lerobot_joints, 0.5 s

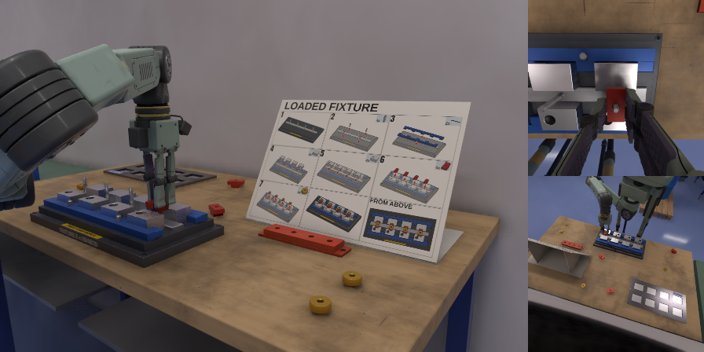R joints 92 108 -59 137 -55 96 38, 485 -73 955, 0 0 -100, 25 -97 0, 24. Torso joints 597. Base. Camera 173 -818 1164, 59 77 -22, 79 -61 -2
{"j1.pos": 91.5, "j2.pos": 107.5, "j3.pos": -59.0, "j4.pos": 137.4, "j5.pos": -55.1, "j6.pos": 96.4, "j7.pos": 38.4, "grip.pos": 20, "t1.pos": 596.7, "forward.pos": 0.0, "left.pos": 0.0, "turn_left.pos": 0.0}

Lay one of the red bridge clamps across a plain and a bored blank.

{"j1.pos": 91.6, "j2.pos": 106.9, "j3.pos": -60.3, "j4.pos": 138.4, "j5.pos": -56.5, "j6.pos": 95.6, "j7.pos": 38.6, "grip.pos": 0, "t1.pos": 596.8, "forward.pos": 0.0, "left.pos": 0.2, "turn_left.pos": 0.0}
